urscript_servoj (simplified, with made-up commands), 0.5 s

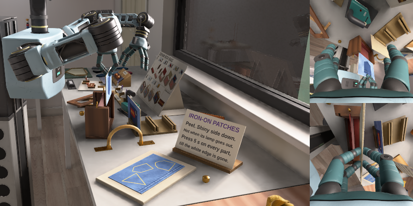R joints 111 4 -83 104 -70 95 -80, 305 70 253, 6 -3 -100, 100 2 6, 0, tips 19 -5 130, 19 8 130, -19 6 130, -19 -6 130. L joints 131 68 -121 102 -50 95 -2, 401 275 242, -24 -35 -91, 82 -57 0, 112, tips 19 66 131, 19 -66 131, -19 -66 131, -19 66 131. Torso joints 657. Base. Camera 454 -1376 603, 3 95 -32, 100 -2 3
right: servoj([1.9379, 0.0675, -1.4464, 1.8117, -1.2301, 1.6657, -1.3894])
right: rq_move(255)
right: set_thumb([0.019, -0.005, 0.130])
right: set_index([0.019, 0.008, 0.130])
right: set_middle([-0.019, 0.006, 0.130])
right: set_ring([-0.019, -0.006, 0.130])
left: servoj([2.2781, 1.1784, -2.1180, 1.7749, -0.8679, 1.6597, -0.0397])
left: rq_move(0)
left: set_thumb([0.019, 0.066, 0.131])
left: set_index([0.019, -0.066, 0.131])
left: set_middle([-0.019, -0.066, 0.131])
left: set_ring([-0.019, 0.066, 0.131])
set_torso([0.657])
set_base([0.000, 0.000, 0.0000])

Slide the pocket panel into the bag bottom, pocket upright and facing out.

right: servoj([1.9166, 0.1050, -1.4548, 1.8659, -1.2592, 1.6258, -1.3765])
right: set_thumb([0.019, 0.023, 0.110])
right: set_index([0.019, -0.033, 0.094])
right: set_middle([-0.019, -0.034, 0.093])
right: set_ring([-0.019, 0.034, 0.094])
